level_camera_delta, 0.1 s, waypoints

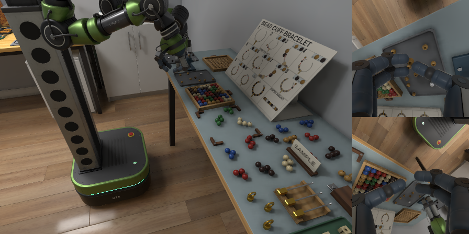R -16 350 703, -7 97 25, -86 -18 47, 13, tips 0 -16 129, 12 14 130, -12 14 130. L 32 449 936, 2 97 -23, 24 22 94, 3, tips 0 11 130, 12 -11 131, -12 -8 131. Base. Camera 1308, 0 63 77, 100 0 0

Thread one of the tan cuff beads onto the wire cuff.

R500500500500500500499t500500500i500500500m500500500 L495423540469520484499t500499500i500501499m500500500 B500500500
